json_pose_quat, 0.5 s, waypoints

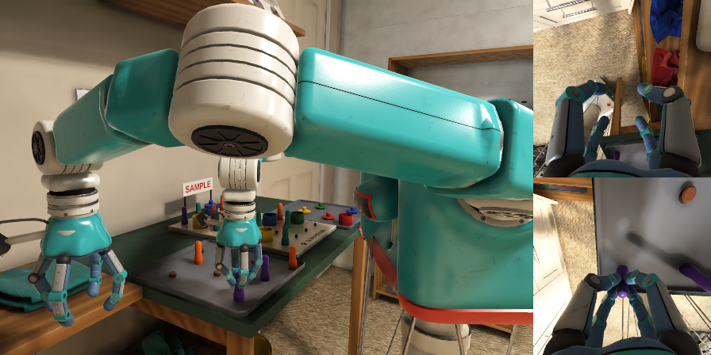R 391 33 54, 1 0 -100, -92 -38 -1, 10, tips 0 -11 123, 12 0 123, 0 13 123, -12 0 123. L 576 244 111, 0 0 -100, 99 13 0, 60, tips 0 37 123, 37 0 123, 0 -37 123, -37 0 123. Base. Camera 289 676 363, 8 -98 -16, -100 -8 1
{"right": {"position": [0.391, 0.033, 0.054], "rotation": [0.003, -0.832, 0.555, -0.003], "gripper": 0.010, "thumb": [0.000, -0.011, 0.123], "index": [0.012, 0.000, 0.123], "middle": [0.000, 0.013, 0.123], "ring": [-0.012, 0.000, 0.123]}, "left": {"position": [0.576, 0.244, 0.111], "rotation": [0.000, -0.659, -0.752, -0.003], "gripper": 0.060, "thumb": [0.000, 0.037, 0.123], "index": [0.037, 0.000, 0.123], "middle": [0.000, -0.037, 0.123], "ring": [-0.037, 0.000, 0.123]}, "base": [0.000, 0.000, 0.000]}

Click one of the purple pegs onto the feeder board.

{"right": {"position": [0.400, -0.054, 0.082], "rotation": [-0.001, -0.829, 0.559, 0.001], "gripper": 0.000, "thumb": [0.000, 0.017, 0.102], "index": [-0.025, 0.000, 0.091], "middle": [0.000, -0.026, 0.090], "ring": [0.023, 0.000, 0.092]}, "left": {"position": [0.575, 0.244, 0.112], "rotation": [0.004, -0.656, -0.755, -0.003]}, "base": [0.000, 0.000, 0.001]}
